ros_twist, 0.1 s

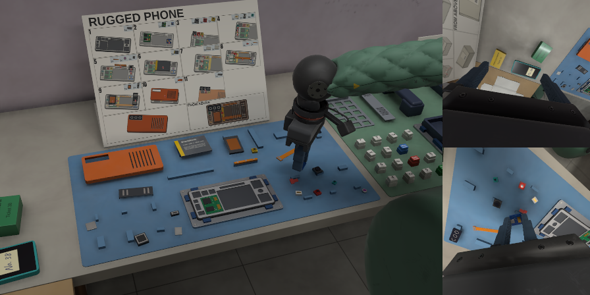R 650 -287 813, 0 0 -100, -57 82 0, 23. L 784 423 998, 0 0 -100, 0 -100 0, 110. Camera 34 266 1506, 67 -38 -64, -47 -88 4

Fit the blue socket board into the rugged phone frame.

right_twist: {linear: {x: -0.063, y: 0.216, z: -0.013}, angular: {x: 0.02, y: 0.02, z: -1.56}}
right_gripper: {position: 0.019}
left_twist: {linear: {x: -0.001, y: 0.001, z: 0.000}, angular: {x: 0.00, y: 0.00, z: 0.00}}
left_gripper: {position: 0.110}
